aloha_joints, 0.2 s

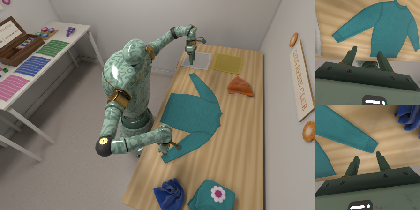R joints 141 72 -128 117 -112 99 -170, 448 -368 913, 1 0 -100, 0 -100 0, 50. L joints 106 70 -59 120 151 -124 97, 443 285 1060, 19 -25 -95, -4 -97 24, 60. Torso joints 219. Base. Camera 612 -736 1894, -27 54 -80, 94 34 -8
[1.845, 1.214, -1.030, 2.086, 2.637, -2.165, 1.694, 0.55, 2.456, 1.256, -2.242, 2.034, -1.957, 1.730, -2.967, 0.45, 0.219, 0.000, 0.000, 0.000]

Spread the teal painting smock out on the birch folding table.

[1.845, 1.213, -1.030, 2.086, 2.636, -2.165, 1.695, 0.55, 2.389, 1.270, -2.247, 2.031, -1.980, 1.663, -2.867, 0.41, 0.219, 0.000, 0.000, 0.000]
